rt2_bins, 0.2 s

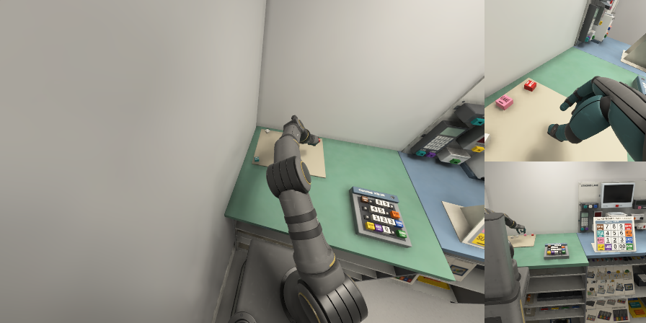R 666 16 77, 49 3 -87, 7 -100 0, 15, tips 13 19 104, 13 59 105, 5 36 62. Base. Camera 14 179 638, 62 16 -77, 26 -97 0

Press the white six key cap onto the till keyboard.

0 152 152 115 130 119 160 206 128 128 128 128 128 128 128 128 128 128 128 128
